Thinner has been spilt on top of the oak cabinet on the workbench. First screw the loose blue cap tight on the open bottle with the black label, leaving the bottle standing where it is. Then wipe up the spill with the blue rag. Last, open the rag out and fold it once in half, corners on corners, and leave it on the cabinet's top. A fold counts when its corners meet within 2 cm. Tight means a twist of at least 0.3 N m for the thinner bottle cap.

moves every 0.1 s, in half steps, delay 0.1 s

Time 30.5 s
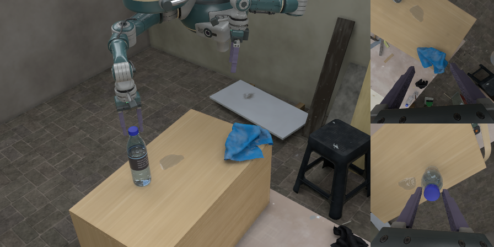C536 R436732557500600500407500464046e433666612 L526705610486599491502509600080e585659635

R500500500500388500500
R500500500500386500500
R500500500500388500500
R500500500500386500500
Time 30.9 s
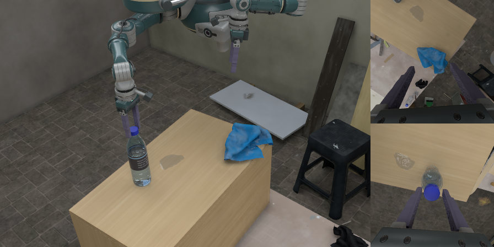C536 R436732557500600500461500408046e433666612 L526705610486599491502509600080e585659635

R500500500500386500500
R500500500502388499500
R500500500502388499500
R500500500500386500500
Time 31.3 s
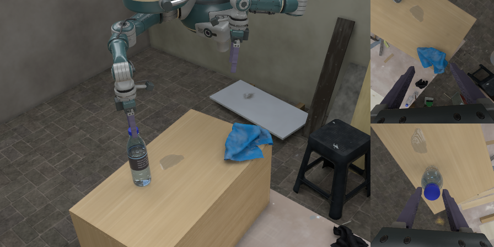C536 R436732557500600500539500408046e433666613 L526705610486599491502509600080e585659635

R500500500498386501500
R500500500500386500500
R500500500500406500500
R500500500500450500500
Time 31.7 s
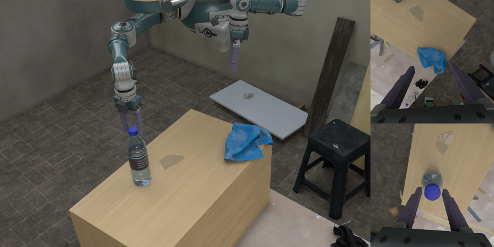C536 R436732557500600500593500464046e432667613 L526705610486599491502509600080e585659635

hold
hold
R500500500500500500460
R500500500500500500460
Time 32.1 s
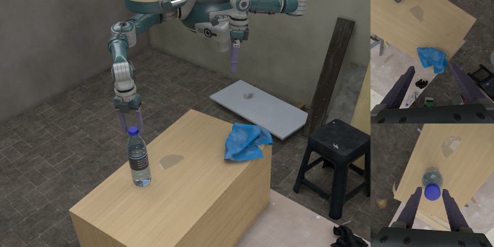C536 R436732557500600500597500476046e432667613 L526705610486599491502509600080e585659635

R500500500500500500460
R500500500500500500460
hold
hold
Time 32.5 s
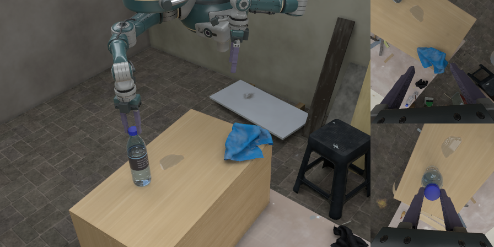C536 R436732557500600500597500477034e432667613 L526705610486599491502509600080e585659635

hold
hold
hold
hold
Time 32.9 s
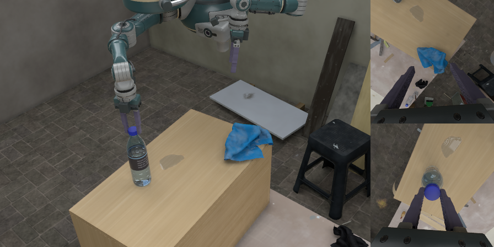C536 R436732557500600500597500477033e432667613 L526705610486599491502509600080e585659635

R500504500500520500500
R500508500500560500500
R500514500501592502500
R500520500500606500500
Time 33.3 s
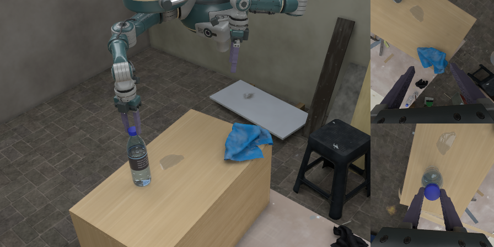C536 R436732557500600500588500452033e433667613 L526705610486599491502509600080e585659635

R500526503500610500500
R500532503500612500500
R500534503500610500500
R500536503500610500500
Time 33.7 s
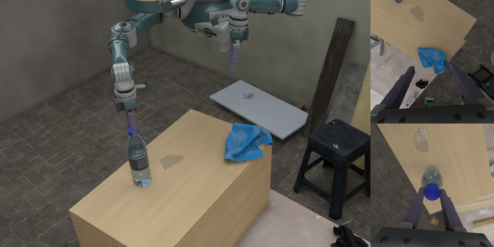C536 R436732557500600500529500404033e433667612 L526705610486599491502510600080e585659635

R500538506500608500500
R500538506500610500500
R501538504500610500500
R501538504501610502500
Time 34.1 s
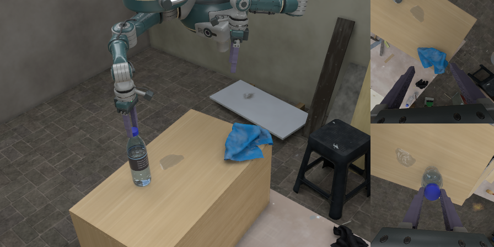C536 R436732557501600500454500411033e433668612 L526705610486599491502510600080e585659635

R501540504501608502500
R500540506500610500500
R500540506498612501500
R500538506498610501500
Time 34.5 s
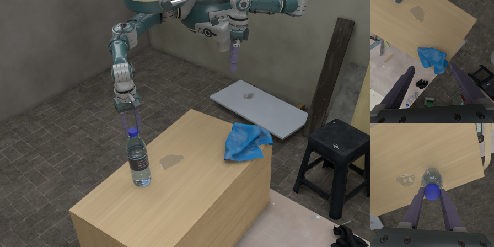C536 R436733557501600500405501468033e433668612 L526705610486599491502510600080e585659635

R500538506500610500500
R498540504500608500500
R500540503501608502500
R500540506501610502500
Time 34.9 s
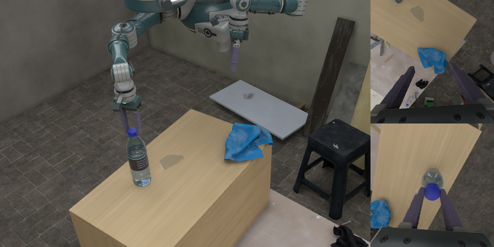C536 R436733557501600500409501542033e433668612 L526705610486599491502510600080e585659635

R500540506498612501500
R500540506498596501500
R500540506500566500500
R498538504500540500500
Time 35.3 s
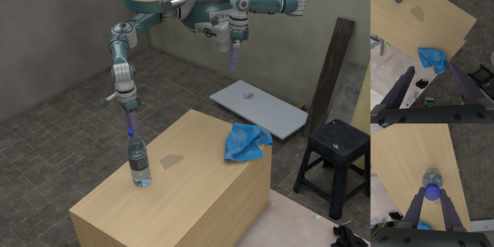C536 R437733557500600500459500591033e433668612 L526705610486599491502510600080e585659635

R498540504500532500500
R498540504501530502500
R500540506501530502500
R500540506498530501500
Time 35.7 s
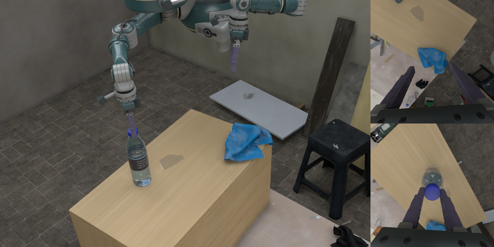C536 R436733557501600500480500598033e433668612 L526705610486599491502510600080e585659635

R498540504498530501500
R498540504500530500500
R498540504500530500500
R500540506500530503500
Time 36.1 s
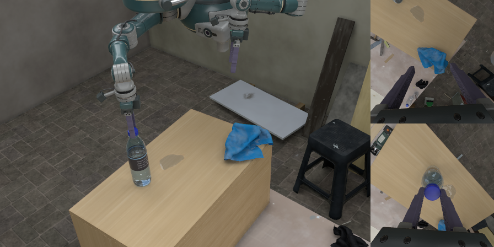C536 R436733557501600500502500600033e433668612 L526705610486599491502510600080e585659635

R500540506500528503500
R498540504500528500500
R498540504500530500500
R500540506500530500500
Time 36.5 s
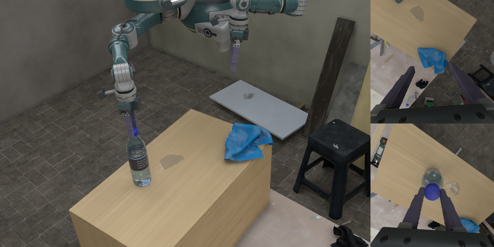C536 R436733557501600500522500598033e433669612 L526705610486599491502510600080e585659635

R500540506500530503500
R498540504498530501500
R498542504500530500500
R498540504500530500500
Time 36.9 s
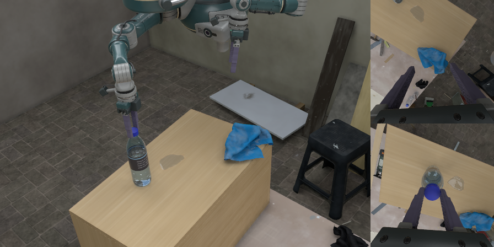C536 R436733557501600500542500591033e433669612 L526704610486599491502510600080e585659635

R500540506501530502500
R498542507500530503500
R497542508501532502500
R495542510501528502500
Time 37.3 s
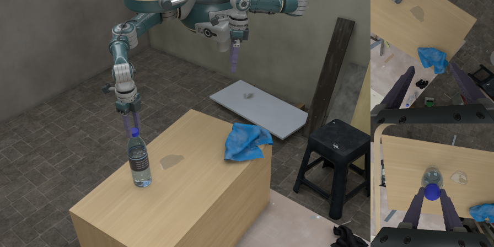C536 R437733556501600499559500581033e433669612 L526704610486599491502510600080e585659635

R495542510503522500500
R496542511503516500500
R498542513503512500500
R503506503502500499500
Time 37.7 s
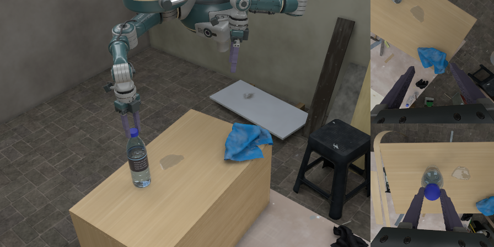C536 R436733556501600499569500572033e433669612 L526704610486599491502510600080e585659635

hold
hold
hold
hold
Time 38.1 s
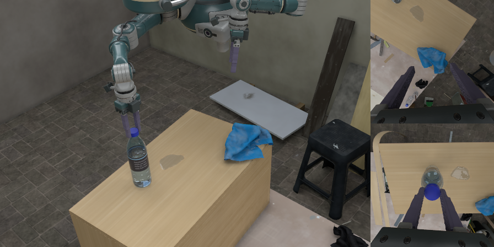C536 R437733556501600500568500573033e434669612 L526704610486599491502509600080e585659635

R501504502500500500519 L510512502497494503460
R501502502 L524524503495486507460
L545542503491476511460
R500498500 L562556505486466515500
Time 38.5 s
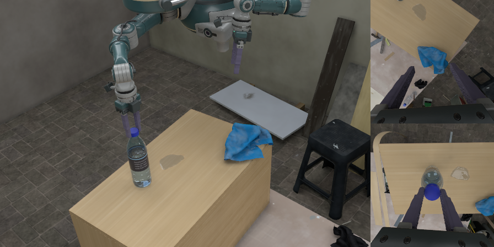C536 R437733556501600500568500573039e434668612 L529708610484598487495512599080e588661637

R500488500 L570564508486460517500
R500476500 L575566507484458519461
R500462500 L579566506484456519500
R503454500500498500482 L583562508484456519500
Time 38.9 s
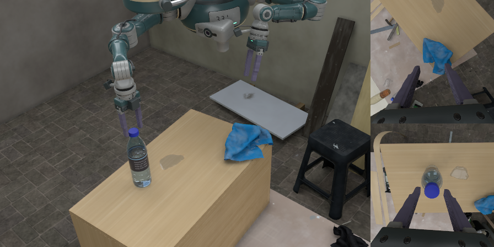C536 R437729556501600500568500573052e433667612 L544720612477593471466520592050e606671650

R515466503496486498500 L586556508484456522500
R535488510495472497500 L590550507484458524500
R564500519490450495500 L594544508485462529500
R590502525485430492500 L599538507486464530500
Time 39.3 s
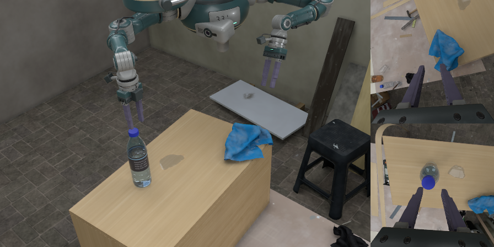C536 R442724558503600497558501582036e431665614 L562731613474585454436521574034e618678674

R605504531482418489500 L599530505488464532500
R611508534482412489500 L599528505488464532500
R607516532481412493500 L595524506486466530500
R605526533479412497500 L590524507488468529500
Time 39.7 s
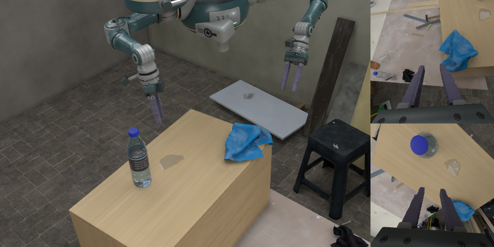C536 R463725564513599489504511599034e426666618 L582738615469573440417510554034e622673696

R600538530471416504500 L572516504488474523500
R596548528465418509500 L550510499492482515500
R591556530462420511500e516520488 L528506499495490507500
R589560529461422513500e521522485 L513502500498496501500
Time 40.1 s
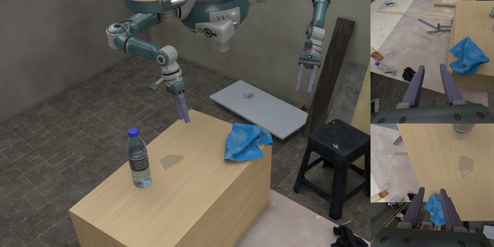C536 R483733570518596477447529579034e427670617 L595741615470565430408500540034e621670702

R589562529459422511500
R589564529461424513500
R589562529461424513500
R589562529461422513500
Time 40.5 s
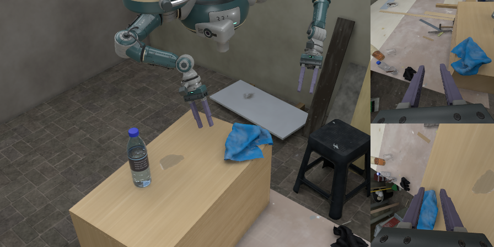C536 R502746576526589463412538529034e433676613 L596741616470564429408500539034e621670702

R587562531459422511500
R587562531459424511500e552544490
R569548525468440509500
R551536517477456507500
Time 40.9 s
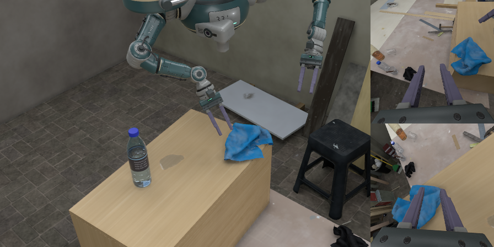C536 R520759583541581458410530469034e443686611 L596741615470564429408500539034e621670702

R540528513481466506500e517542514
R541526514483466504500e504576544
R540526516484466506500e499600572
R540532516480462507500e511602586
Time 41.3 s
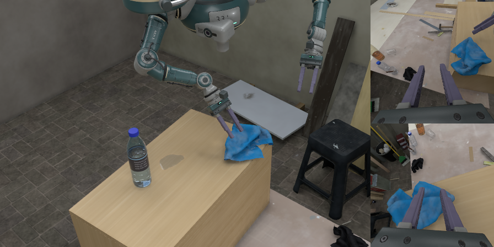C536 R529765586549577459420520443034e448696614 L595741615470564429408500539034e621670702

R543538516477460507500e524582577
R544538517475458508500e533552551
R541532517480462507500e531524521
R534524515484468506500
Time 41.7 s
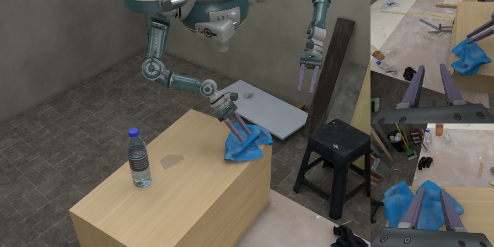C536 R538772589556574463439506421034e453712628 L596741615470564429408500539034e621670702

R521514509490480503500
R508504503
hold
hold
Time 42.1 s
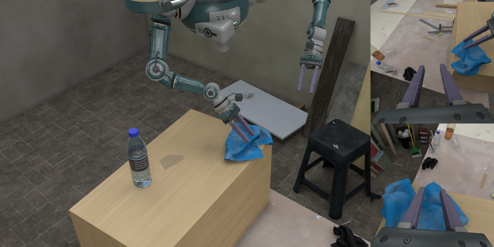C536 R542774591559573465449500414034e456713628 L595741615470564429408500539034e621670702

R506512495
R515526490
R524544482
R529556478
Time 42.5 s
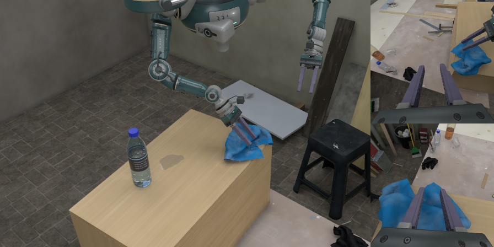C536 R544778590559573465449500414034e459714628 L595741615470564429408500539034e621670702

R523552483
R512540490
R503530495
R502524499
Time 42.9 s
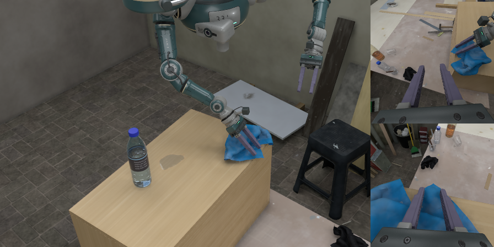C536 R548788586559573465449500414034e469715628 L595741615470564429408500539034e621670702

R500514500
hold
hold
R496508501501500502497
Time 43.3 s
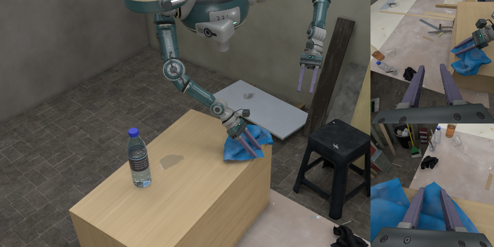C536 R548789586559572465449500414034e472715629 L595741615470564429408500539034e621670702

hold
hold
hold
R496508501500502503497
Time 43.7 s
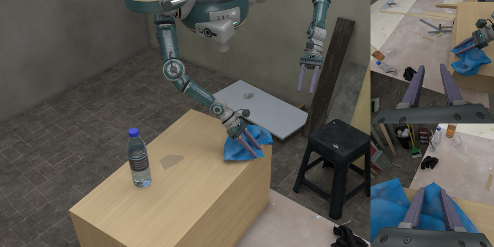C536 R548789586560572465449500414032e472715629 L595741615470564429408500539034e621670702

R495508504500502503497
R495508504501500502497
R495508504503500503497
R494508502501500504497
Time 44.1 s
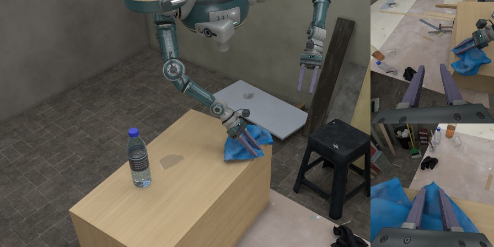C536 R548789586560572465449500414026e472715629 L595741615470564429408500539034e621670702

R494508502500500503497
R496508501501500502497
R496508501501500502497
R494508502501502504497
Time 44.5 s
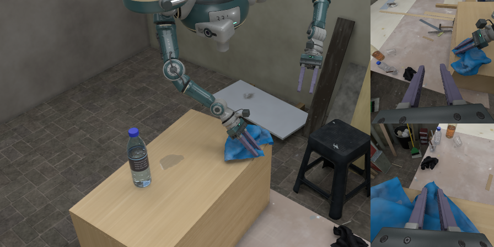C536 R548789586560572465449500414020e472715629 L595741615470564429408500539034e621670702

R494508502501502504497
R494508502501500502497
R494508502501500502497
R494508502500500503497
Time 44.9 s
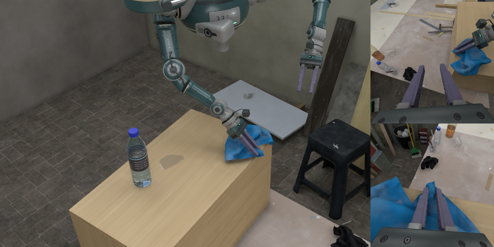C536 R548789586560572465449500414014e472715629 L595741615470564429408500539034e621670702

R496508501501500504497
R496508501503500503497
hold
R494508502501502502497
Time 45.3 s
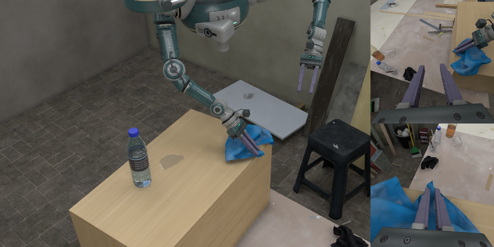C536 R548789586560572465450500414009e472714628 L595741615470564429408500539034e621670702

hold
R495508504500500503497
hold
hold
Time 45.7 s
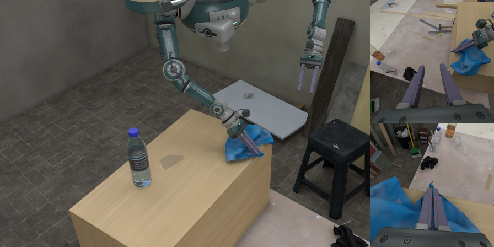C536 R548789586560572465449500414002e472715629 L595741615470564429408500539034e621670702

hold
hold
R495508504503500503507
hold
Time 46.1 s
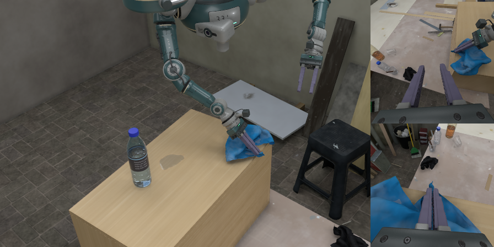C536 R548789586560572465449500414002e472715629 L595741615470564429408500539034e621670702

hold
hold
hold
hold
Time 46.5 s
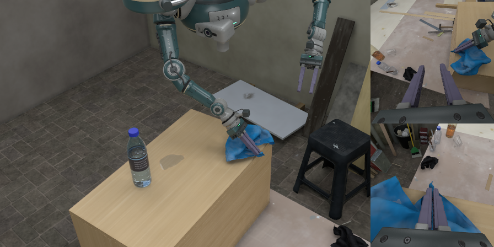C536 R548789586560572465450500414002e472715629 L595741615470564429408500539034e621670702

hold
R494490505499496498500
R491468505496490493500
R493434504495488488500
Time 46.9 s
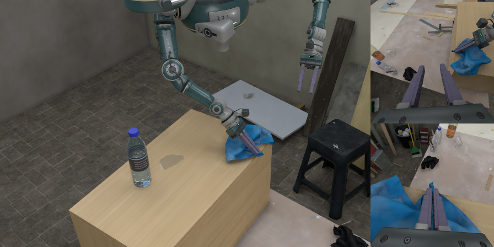C536 R548788587561572466451500413002e471715628 L595741616470564429408500539034e621670702

R493408504495488488500
R491394502496490493500
R489390502498492494500
R484392500499494496500
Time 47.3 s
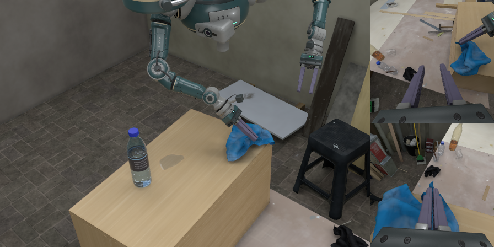C536 R546769587568566468458500409002e458711625 L595741615470564429408500539034e621670702

R482392497
R479394497499496498500
R475394495500496500500
R469394495500496500500
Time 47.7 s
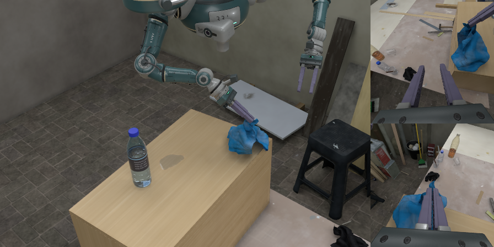C536 R542747587570565470461500408002e448703620 L595741615470564429408500539034e621670702

R468396493500496500500
R468398493500496500500
R468396491502496499500e467436483
R469398492
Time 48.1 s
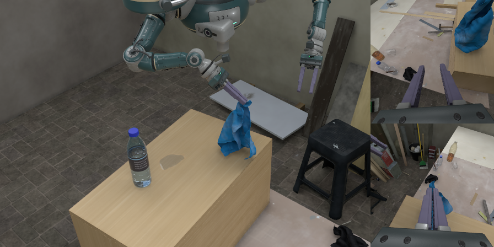C536 R535725586570565472463500407002e440692616 L595741615470564429408500539034e621670702

R471406494
R478428495
R485452495500502500500
R495476497
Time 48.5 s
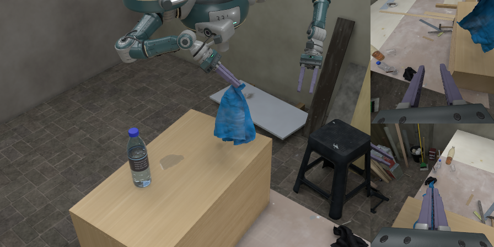C536 R529708585571565472463500407002e434681614 L595741615470564429408500539034e621670702

hold
R500500500
hold
hold
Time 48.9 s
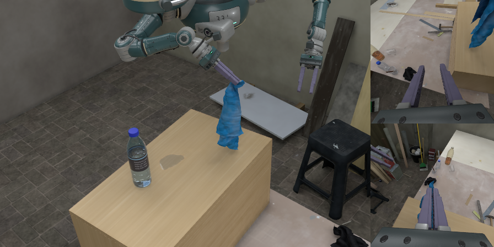C536 R529706584571565472463500407002e434680614 L595741615470564429408500539034e621670702

E506508
E522531
E546564
E569596
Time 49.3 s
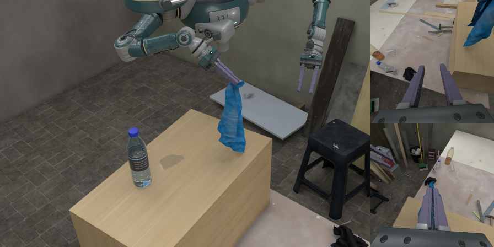C536 R529706584571565472463500407002e434680614 L595741615470564429408500539034e621670702

E583617
E586621
E575606
E552573
